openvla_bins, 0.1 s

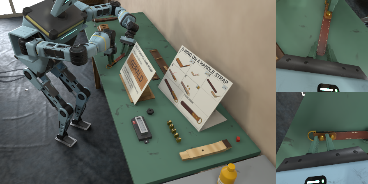R -191 -216 1767, 0 78 62, 35 -59 73, 24. L -108 -291 1879, -33 94 5, -86 -32 40, 29. Base. Camera 967, 0 -78 -63

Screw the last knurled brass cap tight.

128 128 128 128 119 121 55 128 128 128 128 128 128 0 128 128 128
